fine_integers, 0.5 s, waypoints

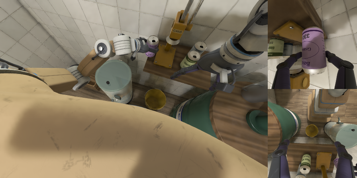R 281 -143 440, 0 0 -100, 0 100 0, 126, tips 0 -74 146, 0 74 147. L 508 59 353, 75 -43 -50, 50 87 0, 60, tips 0 42 146, 0 -34 147. Camera 71 19 748, 34 12 -93, 33 -94 0
28130,-14333,44018,14,-31401,22,12610,0,-7441,14611,0,7365,14673,50811,5949,35306,5484,20428,-3119,5981,0,4218,14582,0,-3423,14658

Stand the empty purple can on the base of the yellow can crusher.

28117,-14304,44017,12,-31414,12,12610,0,-7436,14613,0,7361,14675,51947,-545,34726,5479,20413,-3107,4371,0,3299,14481,0,-2060,14430
